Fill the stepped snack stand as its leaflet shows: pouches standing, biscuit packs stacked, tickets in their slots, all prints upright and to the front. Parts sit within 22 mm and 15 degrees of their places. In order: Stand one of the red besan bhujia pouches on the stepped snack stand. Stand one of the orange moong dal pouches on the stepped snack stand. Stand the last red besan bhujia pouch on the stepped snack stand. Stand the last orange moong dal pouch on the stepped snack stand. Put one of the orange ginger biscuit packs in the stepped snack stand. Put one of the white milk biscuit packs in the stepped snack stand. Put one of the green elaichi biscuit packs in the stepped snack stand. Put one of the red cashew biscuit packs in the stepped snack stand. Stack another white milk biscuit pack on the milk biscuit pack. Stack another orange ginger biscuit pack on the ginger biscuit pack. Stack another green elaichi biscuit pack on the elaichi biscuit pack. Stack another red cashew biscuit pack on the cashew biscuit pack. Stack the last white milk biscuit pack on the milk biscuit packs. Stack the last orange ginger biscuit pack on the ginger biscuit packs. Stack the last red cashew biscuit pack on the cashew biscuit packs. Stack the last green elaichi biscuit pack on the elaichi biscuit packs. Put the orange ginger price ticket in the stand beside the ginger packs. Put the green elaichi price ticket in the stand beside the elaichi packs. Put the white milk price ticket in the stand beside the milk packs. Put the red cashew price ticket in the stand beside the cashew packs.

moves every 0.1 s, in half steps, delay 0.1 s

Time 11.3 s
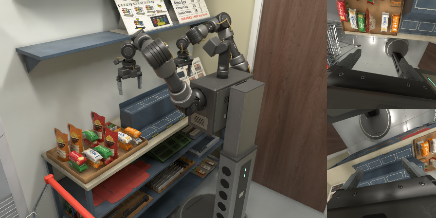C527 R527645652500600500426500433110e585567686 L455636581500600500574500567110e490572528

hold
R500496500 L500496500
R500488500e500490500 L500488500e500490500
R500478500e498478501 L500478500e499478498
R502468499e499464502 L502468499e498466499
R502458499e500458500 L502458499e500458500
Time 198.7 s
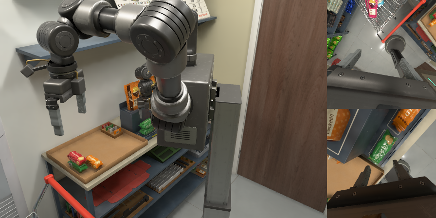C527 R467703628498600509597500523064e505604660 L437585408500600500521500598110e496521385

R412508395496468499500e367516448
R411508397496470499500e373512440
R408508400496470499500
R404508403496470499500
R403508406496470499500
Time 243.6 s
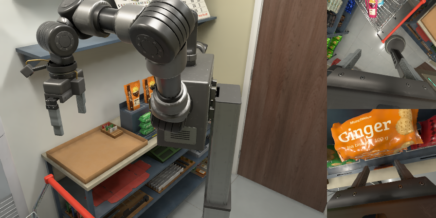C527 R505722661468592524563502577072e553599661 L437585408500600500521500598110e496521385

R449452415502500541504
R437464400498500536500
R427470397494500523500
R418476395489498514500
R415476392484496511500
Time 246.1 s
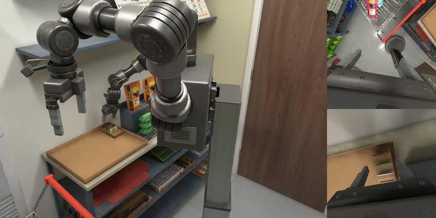C527 R408715647474594521563500577076e474613645 L437585408500600500521500598110e496521385

hold
hold
hold
hold
R502518499
R501534498
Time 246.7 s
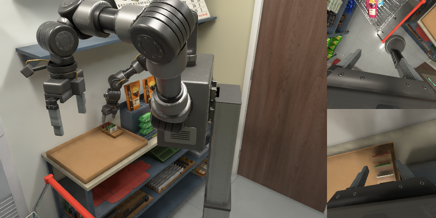C527 R407716647473594522563500577076e474613645 L437585408500600500521500598110e496521385

R501544498
R498542499
R500540500
R500532500
R502520499
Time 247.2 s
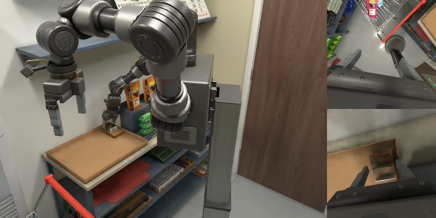C527 R407726647474594522563500578076e472620641 L437585408500600500521500598110e496521385

R502508499
hold
R500498500500500500460
hold
hold
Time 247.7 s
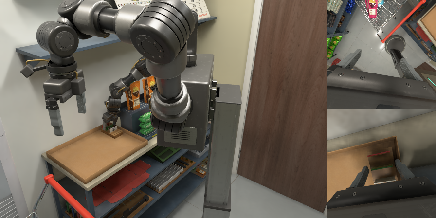C527 R408728646473594522563500578075e472622641 L437585408500600500521500598110e496521385

hold
hold
hold
R500498500
R500484500
R500468500
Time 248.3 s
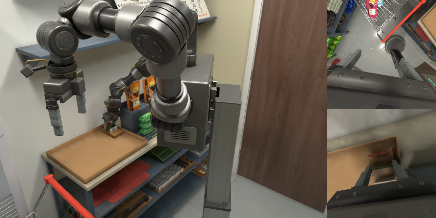C527 R408728646474594522563500578059e472622641 L437585408500600500521500598110e496521385

R500458500
R500460500
R500474500
R500490500
hold
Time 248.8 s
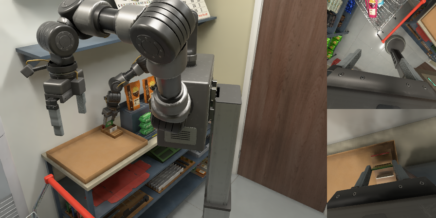C527 R408720647473594522563500578059e474616644 L437585408500600500521500598110e496521385

hold
R514486490
R530474476502500499500
R556470456e523472522
R576478440503500497500
